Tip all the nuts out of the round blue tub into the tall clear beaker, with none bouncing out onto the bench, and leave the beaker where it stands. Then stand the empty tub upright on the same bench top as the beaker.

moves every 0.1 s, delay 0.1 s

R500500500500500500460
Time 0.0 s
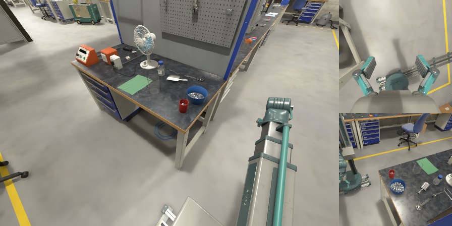C547 R635638349545589509562477425096e598593323

R496500505501499500460
R490500514502498500460
R481501528504496501462
R472501541505493501500
R465501551507492502500
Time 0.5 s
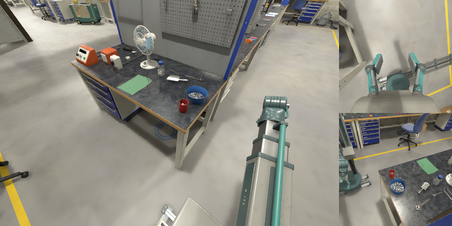C547 R631638354544589513564479426058e596593324

R461501556508491502500
R459501558508490502500
R459501559508490502500
R458501560508490502500
R458501560509490502500
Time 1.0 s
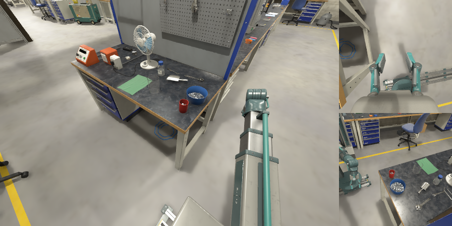C547 R616638377540588527573488433052e586594337

R458501560509490502500
R459501560509490502500
R459500560508490502500
R459500560508490502500
R458501559508490502500
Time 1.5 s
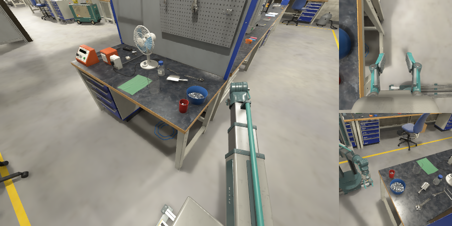C547 R599639401533585541581496442052e576595351

R458501559509490502500
R458502559509490502500
R459502560509490502500
R460505559508490502500
R463509557508491502500
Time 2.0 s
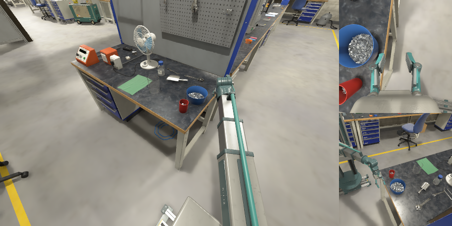C547 R583639424525580555588504454052e566597367

R470514549507492502500
R480517537
R489514523
hold
R499504504
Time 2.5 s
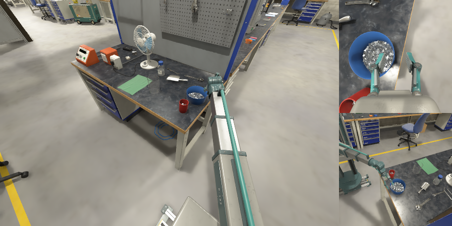C547 R573645441519576562592509461052e560603380

hold
hold
hold
R499507505
R499516510500499500500
R499529517
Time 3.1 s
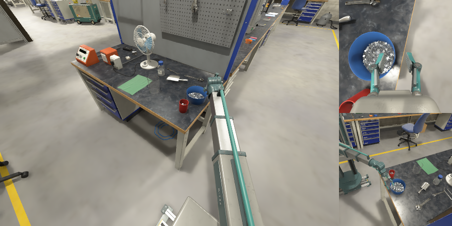C547 R573645441518576562592509462052e560605381

R499538520501498501500
R500540517
R501538513
R502532508
R501526505
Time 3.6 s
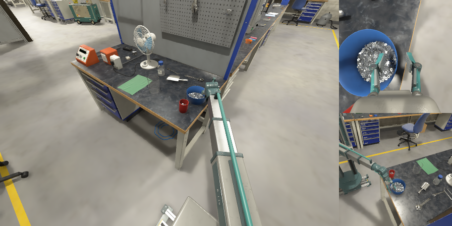C547 R573659448517576563593510463052e561616387

R501517503
hold
hold
hold
hold
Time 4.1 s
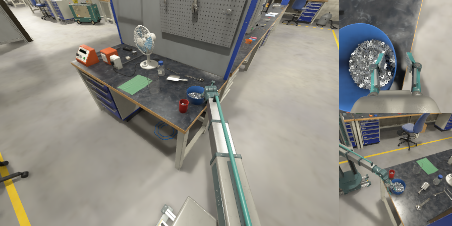C547 R573666449517576563593510463053e561622389

R500500500500500500460
R500500500500500500460
R500500500500500500460
R500500500500500500460
R500500500500500500464
hold
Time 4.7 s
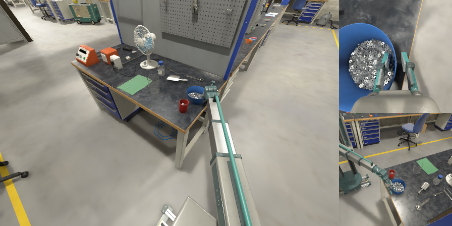C547 R573666449517576563593510463022e561622389

hold
hold
R500499501
R499493501
R498484502
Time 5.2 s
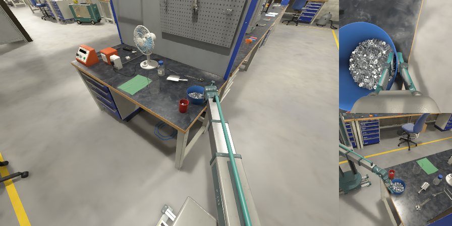C547 R573666449517576563593510464006e561622388

R495472503
R493460503500500501500
R491447503501499501500
R489438504501497501500
R487431505502496499500
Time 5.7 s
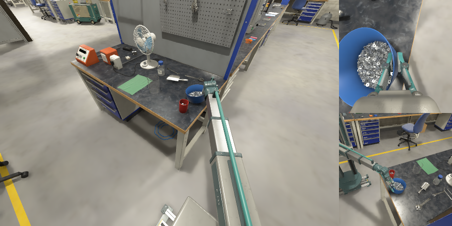C547 R571656450518576562593507463009e559613390

R484429507502495497500
R480433509502494493500
R477436512502494491500
R471441516502494489500
R464445519502494488500
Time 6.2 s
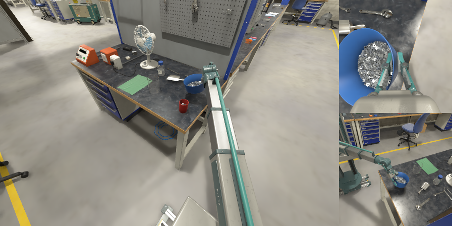C547 R565630453520575563595500470009e553592392

R458452522503494487500
R453458525503494486500
R449465527503493485500
R446472529503493484500
R444478529503493483500
